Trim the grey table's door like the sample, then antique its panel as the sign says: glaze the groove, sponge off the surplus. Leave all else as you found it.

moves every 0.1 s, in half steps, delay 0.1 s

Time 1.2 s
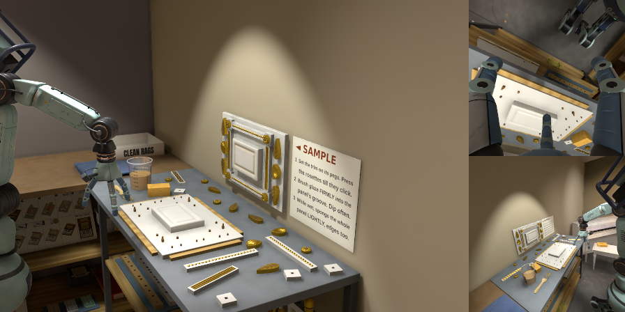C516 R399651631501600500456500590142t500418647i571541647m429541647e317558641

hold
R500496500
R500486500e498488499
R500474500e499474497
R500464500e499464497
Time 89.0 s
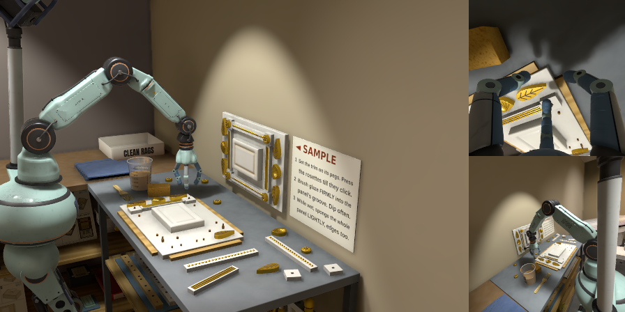C516 R454670744502600499591498459060t500462647i533519647m467518647e391551718

R539502558501412498500
R540500556501420498500
R539502558501428498500
R536504554501438498500
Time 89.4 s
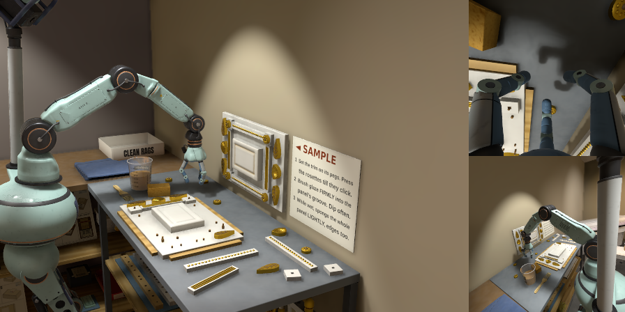C516 R463670756503600501598497520060t500462647i533519647m467518647e394560724

R530504544501452498500
R521504532501470498500
R513506521500484500500
R506504510500492500500
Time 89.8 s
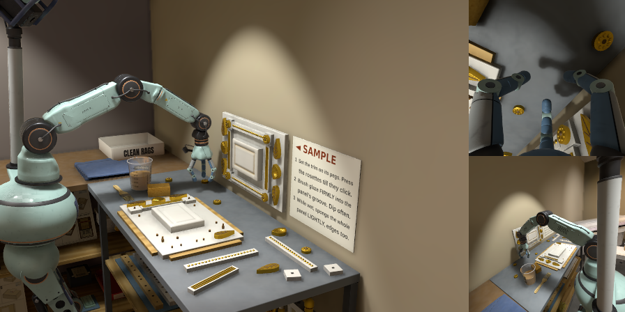C516 R468671765503600502587496550060t500462647i533519647m467518647e397569728

hold
hold
hold
hold
B500499500
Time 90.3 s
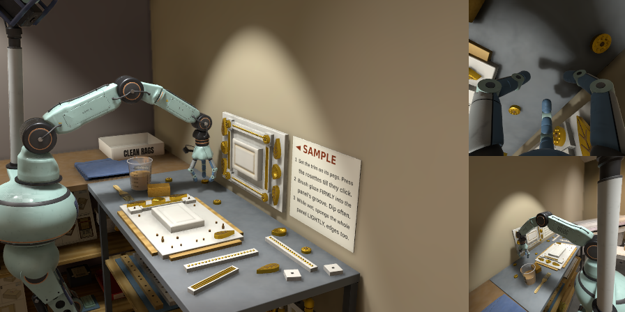C516 R469672766504600502586496552060t500462647i533519647m467518647e398570729

B500496500
B500493500
B500491500
B500489500
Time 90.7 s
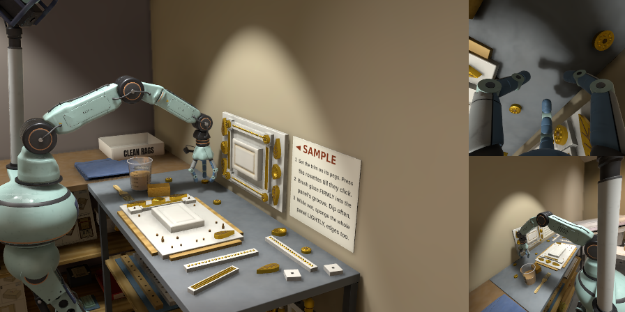C516 R470671764504600502586496552060t500462647i533519647m467518647e399570727

B500487500
B500484500
B500481500
B500479500
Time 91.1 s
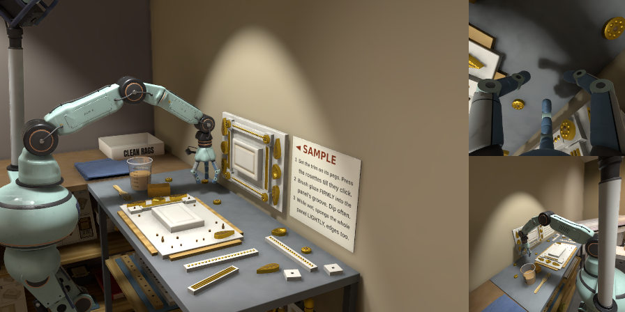C516 R473671759504600502586496552060t500462647i533519647m467518647e401570723

B500477500
B500476500
B500474500
B500471500
